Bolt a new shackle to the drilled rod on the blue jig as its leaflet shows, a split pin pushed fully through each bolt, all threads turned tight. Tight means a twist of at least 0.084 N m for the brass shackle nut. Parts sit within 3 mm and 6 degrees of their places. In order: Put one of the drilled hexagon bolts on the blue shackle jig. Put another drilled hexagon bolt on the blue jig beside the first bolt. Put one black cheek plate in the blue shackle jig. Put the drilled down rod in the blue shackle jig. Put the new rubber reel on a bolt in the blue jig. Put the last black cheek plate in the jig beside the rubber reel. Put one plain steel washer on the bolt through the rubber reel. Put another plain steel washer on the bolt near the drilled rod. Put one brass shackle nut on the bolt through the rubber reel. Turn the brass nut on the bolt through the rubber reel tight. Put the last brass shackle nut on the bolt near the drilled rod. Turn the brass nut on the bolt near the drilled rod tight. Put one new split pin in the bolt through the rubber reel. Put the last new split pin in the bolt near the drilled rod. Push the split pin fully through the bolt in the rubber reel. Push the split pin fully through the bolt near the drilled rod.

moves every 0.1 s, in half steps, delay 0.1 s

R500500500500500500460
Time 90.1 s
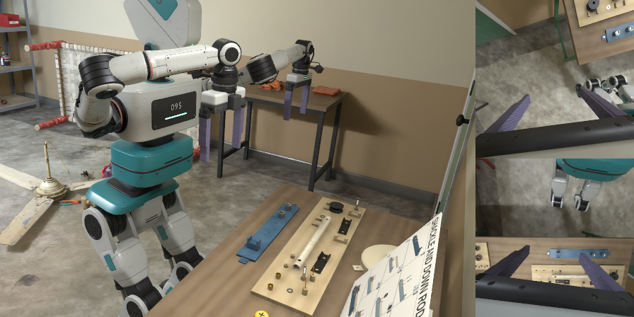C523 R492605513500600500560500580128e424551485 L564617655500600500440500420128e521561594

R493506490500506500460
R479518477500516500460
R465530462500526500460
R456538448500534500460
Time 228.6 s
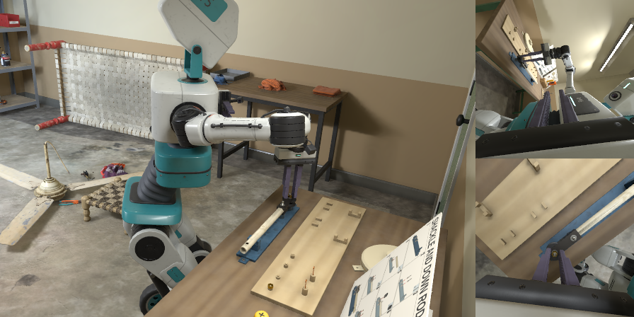C523 R552662564500600500410500456021e532579493 L500616636521500402499400499024e422656695

R500500500502386501500
R500500500501386498500e501506498
R500500500501384498500
R500500500500384500500
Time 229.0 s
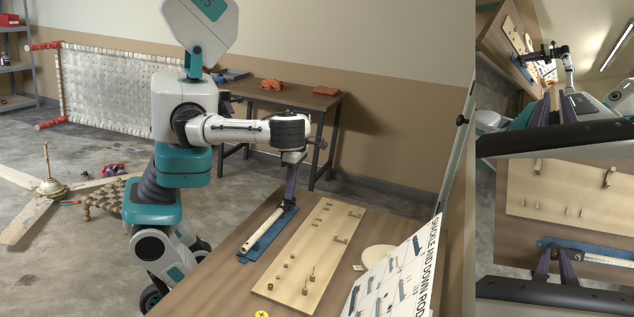C523 R552662564500600500476500403021e532581492 L500616636521500402499400499024e422656695

R503500499500386500500e500502500
R502500501500386500500
R499500502500386500500
R500500500500386500500
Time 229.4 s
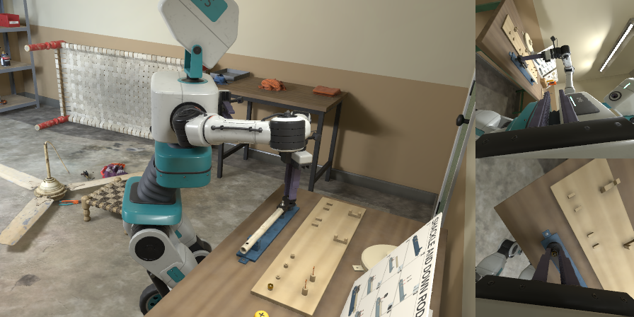C523 R552662564500600500559500419021e533582493 L500616636521500402499400500024e422656695

R500500500500386500500e499504496
R498500499500384500500
R500500500500384500500
R500500500500386500500e499502497
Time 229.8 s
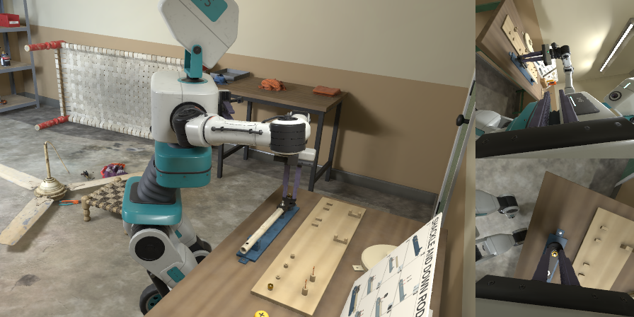C523 R552662564500600499600500493021e533584492 L500616636521500402499400499024e422656695

R500500500500386500500
R500500500500386500500
R500500500499386502500
R500500500499386502500e501502498
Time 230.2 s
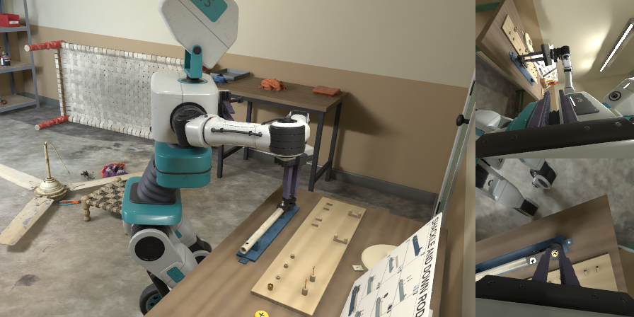C523 R552662564501600500570500572021e533585492 L500616636521500402499400500024e422656695

R500500500500386500500
R500500500500384500500
R500502500500384500500e500502500
R502500501500394500479
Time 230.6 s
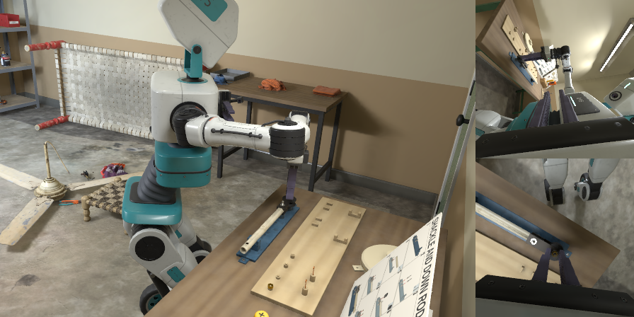C523 R552662564500600500489500599021e533586492 L500616636521500402499400499024e422656695

R500500500500434500500
hold
R500500500
R500500500500500500500
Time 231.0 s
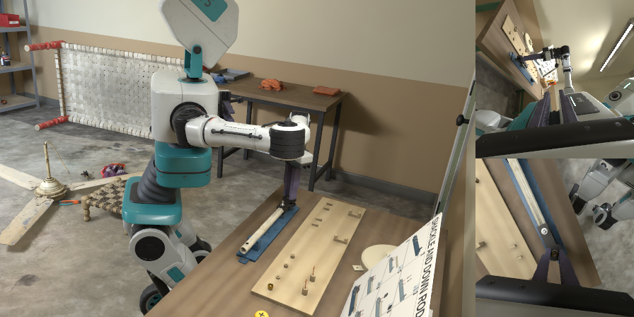C523 R552662564500600500452500587021e533586492 L500616636521500402499400500024e422656695

hold
hold
hold
R500500500500508500500
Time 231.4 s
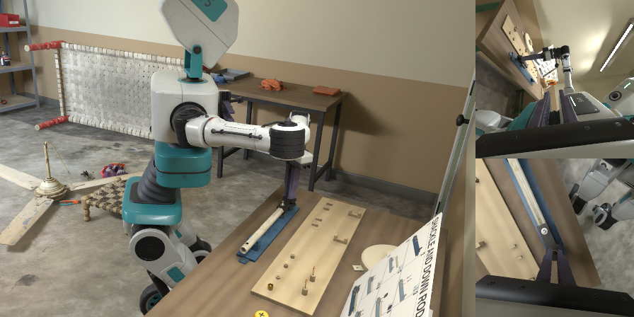C523 R552662564500600500451500587012e533586492 L500616636521500402499400499024e422656695

R500502500500548500500
R500502500500592500500
R500502500500612500500e499492502
R500502500500614500500
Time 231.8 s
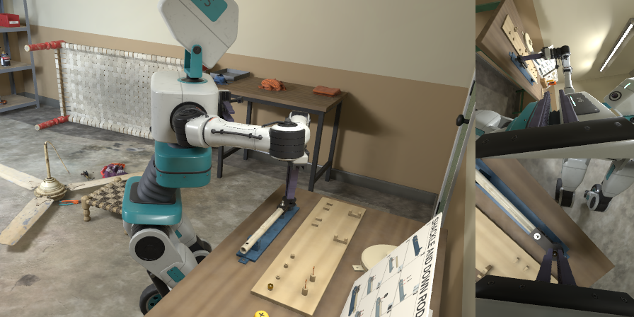C523 R552662564500600500507500600012e533585492 L500616636521500402499400499024e422656695

R500502500500614500500
R500502500500614500500
R500502500500614500500e500494500
R500502500500616500500
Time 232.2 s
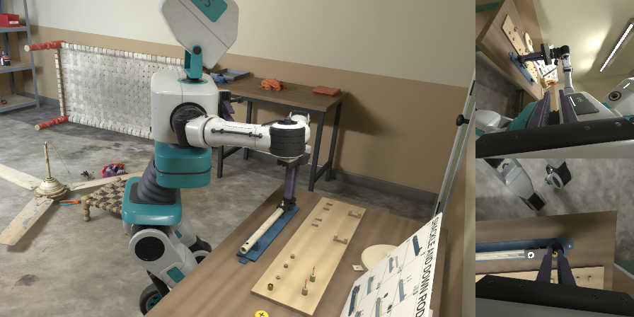C523 R552662564500600500581500559012e533585492 L500616636521500402499400499024e422656695

R500502500500616500500
R500502500500614500500e499492502
R500502500500614500500
R500502500500616500500
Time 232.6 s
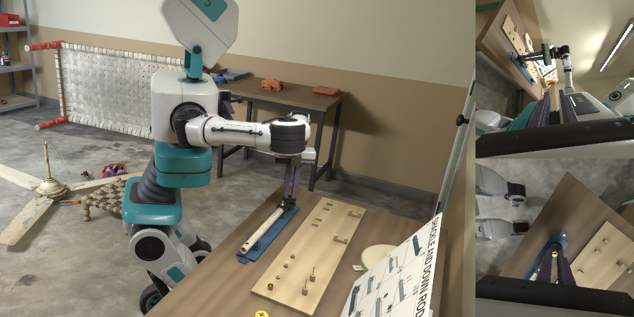C523 R552662564500600500597500476012e533583492 L500616636521500402499400500024e422656695

R500502500500616500500e499492502
R500502500500614500500
R500502500500614500500
R500502500500614500500
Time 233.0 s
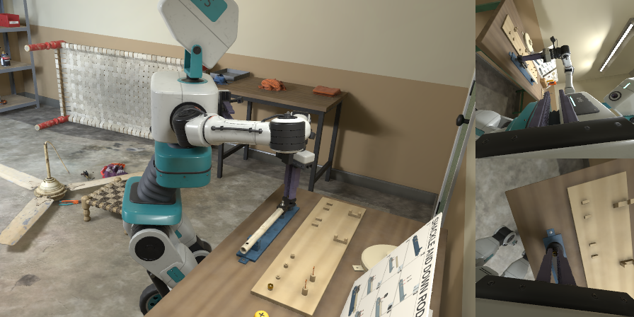C523 R552662564500600500544500410012e533582492 L500616636521500402499400500024e422656695

R500502500500614500500e499492502
R500502500500616500500
R500502500500616500500
R500502500500614500500
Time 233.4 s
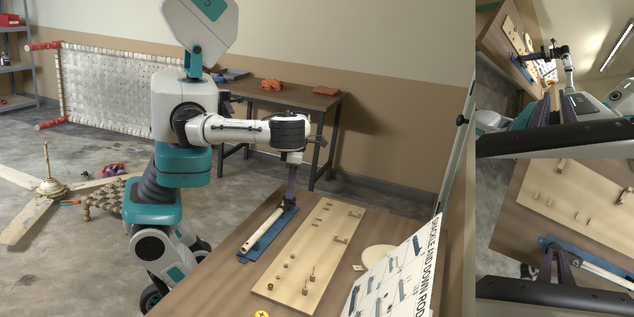C523 R552662564500600500459500409012e532581492 L500616636521500402499400499024e422656695

R500502500500614500500e499488504
R500502500500616500500
R500502500499616502500
R500502500499606502500
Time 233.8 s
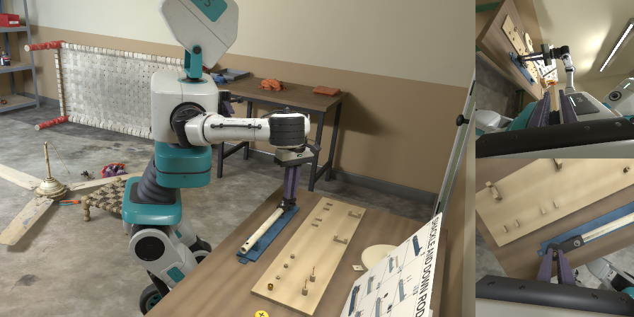C523 R552662564500600501404500473012e532579493 L500616636521500402499400500024e422656695

R500502500500566500500
hold
hold
R500502500500500500500
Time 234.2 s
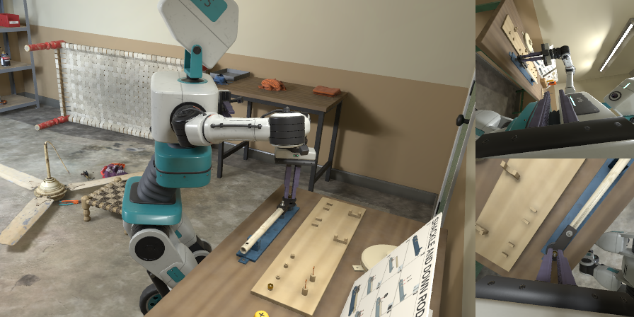C523 R552662564500600500400500502012e532579493 L500616636521500402499400499024e422656695

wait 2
R500500500500498500510
R500500500500498500509
hold
R500498500
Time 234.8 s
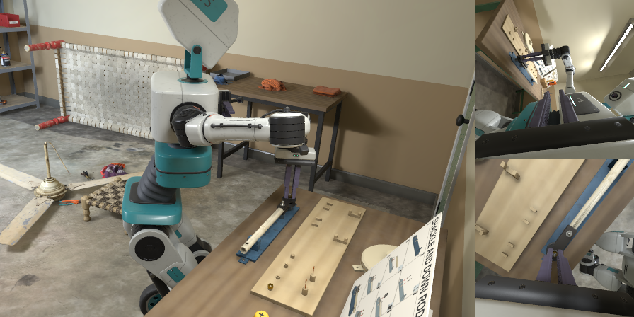C523 R552662564500600500400500502022e532579493 L500616636521500402499400499024e422656695

R500492500
R500488500
R500492500
R500496500500500500479
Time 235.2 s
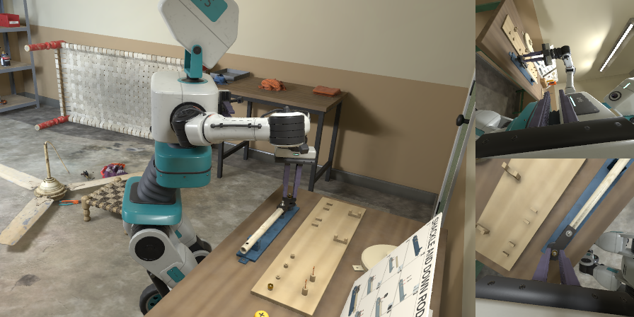C523 R552661564501600500400501502021e532578493 L500616636521500402499400499024e422656695

hold
R500500500
hold
R500500500500496500500
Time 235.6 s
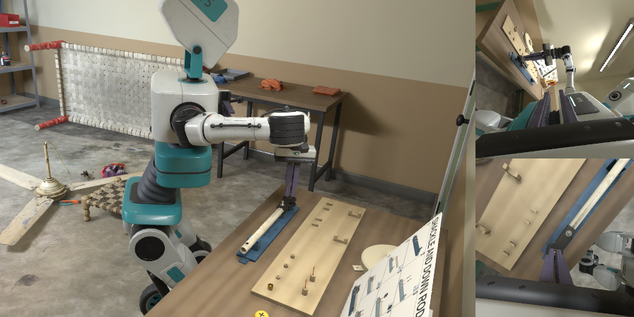C523 R552660564501600500400501502006e532578493 L500616636521500402499400499024e422656695

R500500500500480500500
R500500500500464500500
R500500500500472500500e499496502
R500500500500490500515
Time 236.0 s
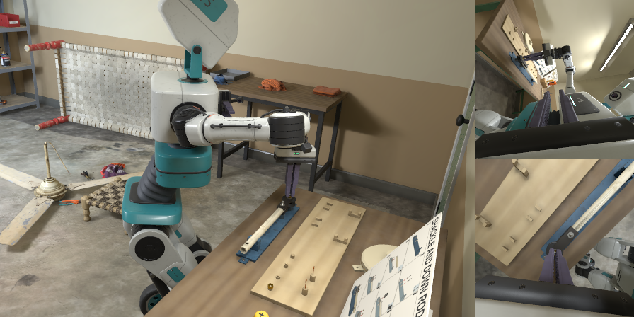C523 R552660564500600500401500485006e532578493 L500616636521500402499400499024e422656695

hold
hold
hold
hold
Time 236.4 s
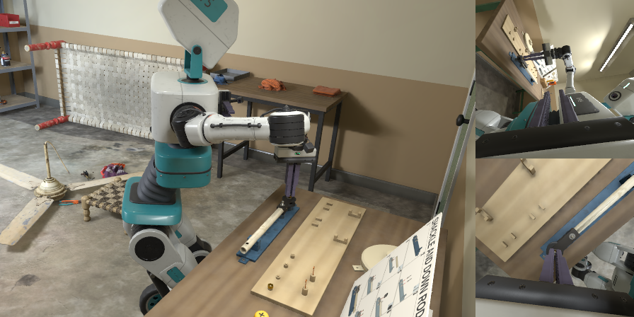C523 R552660564500600500401500483020e532578493 L500616636521500402499400499024e422656695

hold
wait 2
R500502500500452500500
R500502500500404500500
R500504500500386500500
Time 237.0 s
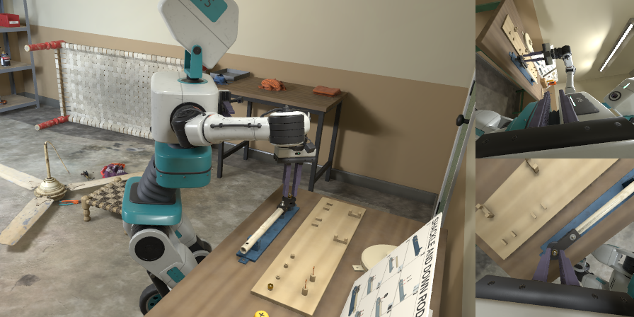C523 R552661564500600500409500459021e532579493 L500616636521500402499400499024e422656695

R500504500500386500500e502506501
R500502500500386500500
R502502501500384500500
R501504498500384500500e502506501
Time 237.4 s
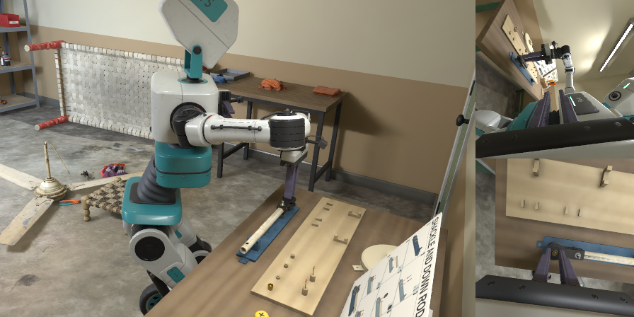C523 R552661564500600500472500404021e532581492 L500616636521500402499400499024e422656695

R500504500500386500500
R500502500500386500500
R500502500500386500500
R500502500500386500500e500504500
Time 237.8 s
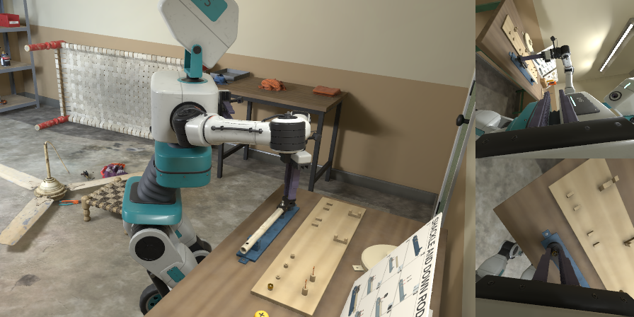C523 R552662564500600500556500417021e533583492 L500616636521500402499400500024e422656695

R500502500500384500500 L500500500
R500500500500384500500
R500500500502386501500e499502497
R500500500500386500500
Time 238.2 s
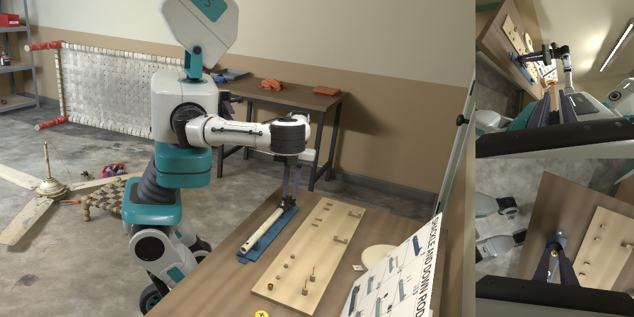C523 R552662564500600500600500490021e533584492 L500616636521500402499400499024e422656695

R500500500500386500500
R500500500499386502500
R500500500500386500500e500502500
R500500500500384500500
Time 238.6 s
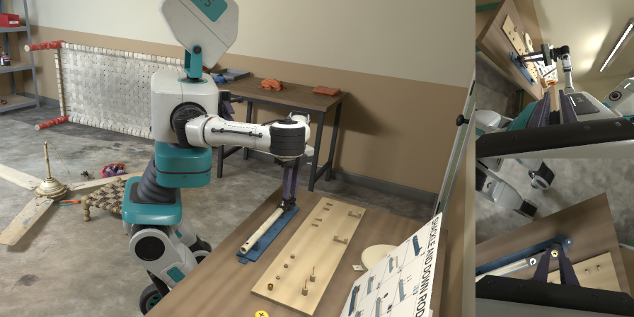C523 R552662564500600500572500569021e533585492 L500616636521500402499400499024e422656695

R500500500500384500500
R500500500500386500500
R500500500500386500500e500500500
R500500500500386500500
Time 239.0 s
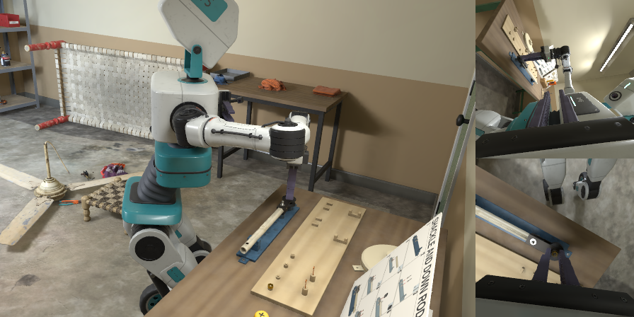C523 R552662564500600500493500600021e533586491 L500616636521500402499400499024e422656695

R500500500500394500479
R500500500500434500500
R500500500500476500500
hold
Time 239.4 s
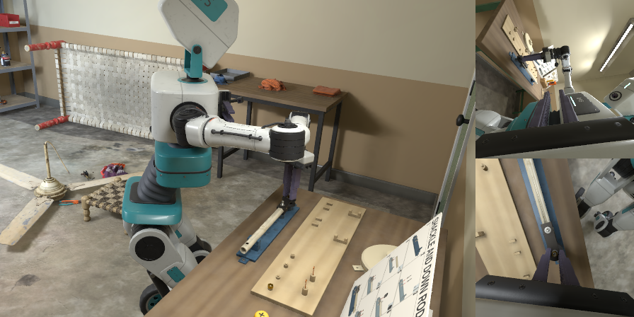C523 R552662564500600501436500577018e533587491 L500616636521500402499400499024e422656695

hold
hold
R500500500500508500500
R500502500500548500500
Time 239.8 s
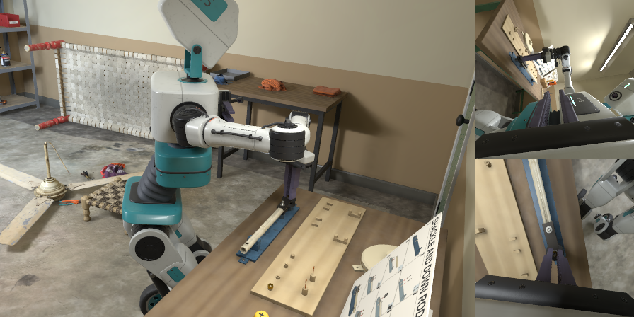C523 R552662564500600500437500578012e533587491 L500616636521500402499400500024e422656695

R500504500500588500500e499490502
R500504500500606500500
R500504500500610500500
R500504500500612500500
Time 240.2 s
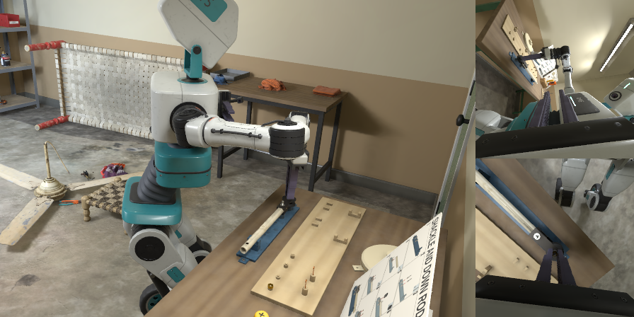C523 R552662564501600500507500600012e533586492 L500616636521500402499400500024e422656695

R500504500500612500500
R501504498500610500500e501492504
R501504498499610502500
R500504500499612502500
